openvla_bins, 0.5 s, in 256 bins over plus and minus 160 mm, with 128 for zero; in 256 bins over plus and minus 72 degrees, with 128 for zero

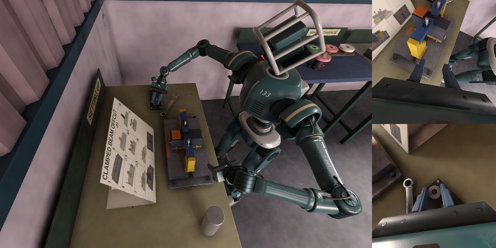R -204 -147 1252, -30 95 7, -93 -31 22, 31. L 126 174 805, -30 -5 95, 93 -25 28, 44. Base. Camera 896, 5 -66 -75

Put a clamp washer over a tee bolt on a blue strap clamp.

161 137 56 129 121 121 1 128 128 128 128 128 128 103 128 128 128
